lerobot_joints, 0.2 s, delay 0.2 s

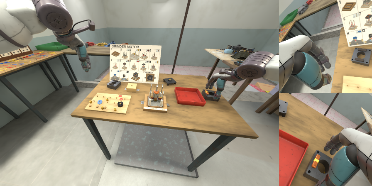R joints -24 111 54 107 68 -55 55, 784 -433 54, 0 0 -100, 99 -17 0, 97, tips 21 -1 153, 33 117 155, 9 117 155. L joints 150 63 -96 116 70 -93 78, 724 330 221, -1 0 -100, -88 -48 0, 14, tips 21 -41 153, 34 -75 154, 9 -76 155. Torso joints 278. Base. Head 4 38. Camera 265 6 419, 79 6 -61, 7 -100 0
{"right_j1.pos": -23.7, "right_j2.pos": 111.2, "right_j3.pos": 54.3, "right_j4.pos": 106.5, "right_j5.pos": 68.0, "right_j6.pos": -55.1, "right_j7.pos": 55.4, "right_grip.pos": 82, "right_thumb_x.pos": 21.0, "right_thumb_y.pos": -0.8, "right_thumb_z.pos": 153.2, "right_index_x.pos": 33.5, "right_index_y.pos": 116.9, "right_index_z.pos": 154.8, "right_middle_x.pos": 8.9, "right_middle_y.pos": 117.3, "right_middle_z.pos": 154.5, "left_j1.pos": 150.2, "left_j2.pos": 63.0, "left_j3.pos": -95.9, "left_j4.pos": 115.8, "left_j5.pos": 70.2, "left_j6.pos": -93.0, "left_j7.pos": 78.3, "left_grip.pos": 12, "left_thumb_x.pos": 21.4, "left_thumb_y.pos": -40.9, "left_thumb_z.pos": 153.1, "left_index_x.pos": 33.7, "left_index_y.pos": -75.4, "left_index_z.pos": 154.2, "left_middle_x.pos": 9.5, "left_middle_y.pos": -76.0, "left_middle_z.pos": 154.6, "t1.pos": 277.7, "forward.pos": 0.0, "left.pos": 0.0, "turn_left.pos": 0.0, "pan.pos": 4.3, "tilt.pos": 37.9}

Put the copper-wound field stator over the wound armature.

{"right_j1.pos": -25.1, "right_j2.pos": 111.4, "right_j3.pos": 53.3, "right_j4.pos": 106.6, "right_j5.pos": 66.1, "right_j6.pos": -53.4, "right_j7.pos": 57.1, "right_grip.pos": 82, "right_thumb_x.pos": 21.2, "right_thumb_y.pos": -1.3, "right_thumb_z.pos": 153.1, "right_index_x.pos": 33.5, "right_index_y.pos": 116.3, "right_index_z.pos": 154.8, "right_middle_x.pos": 8.9, "right_middle_y.pos": 117.3, "right_middle_z.pos": 154.4, "left_j1.pos": 150.2, "left_j2.pos": 63.0, "left_j3.pos": -95.9, "left_j4.pos": 115.8, "left_j5.pos": 70.2, "left_j6.pos": -93.0, "left_j7.pos": 78.3, "left_grip.pos": 12, "left_thumb_x.pos": 21.5, "left_thumb_y.pos": -41.5, "left_thumb_z.pos": 153.1, "left_index_x.pos": 33.6, "left_index_y.pos": -75.5, "left_index_z.pos": 154.2, "left_middle_x.pos": 9.5, "left_middle_y.pos": -76.0, "left_middle_z.pos": 154.6, "t1.pos": 277.7, "forward.pos": 0.0, "left.pos": 0.0, "turn_left.pos": 0.0, "pan.pos": 4.2, "tilt.pos": 37.9}
